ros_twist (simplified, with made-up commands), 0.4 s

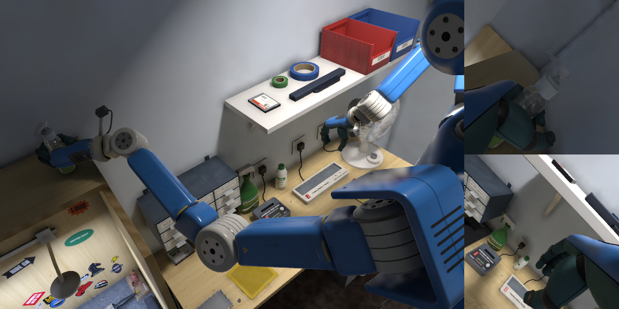R 438 -252 1207, 0 0 -100, 99 -10 0, 40, tips 15 19 125, 21 74 125, 4 74 125. L 834 476 1490, 99 13 -3, 13 -99 11, 0, tips 13 -29 124, 20 -42 99, 5 -41 94. Base. Camera 29 584 1975, 56 -50 -66, -72 -69 -9

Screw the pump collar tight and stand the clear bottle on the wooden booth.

right_twist: {linear: {x: 0.000, y: 0.000, z: 0.000}, angular: {x: 0.00, y: 0.00, z: 0.00}}
right_gripper: {position: 0.040}
right_thumb: {thumb_x: 0.000, thumb_y: 0.000, thumb_z: 0.000}
right_index: {index_x: 0.000, index_y: 0.000, index_z: 0.000}
right_middle: {middle_x: 0.000, middle_y: 0.000, middle_z: 0.000}
left_twist: {linear: {x: -0.010, y: -0.002, z: 0.002}, angular: {x: 0.00, y: 0.00, z: 0.00}}
left_gripper: {position: 0.063}
left_thumb: {thumb_x: 0.006, thumb_y: 0.021, thumb_z: 0.000}
left_index: {index_x: -0.001, index_y: -0.050, index_z: 0.023}
left_middle: {middle_x: -0.001, middle_y: -0.061, middle_z: 0.034}
cmd_vel: {linear: {x: 0.000, y: 0.000}, angular: {z: 0.000}}
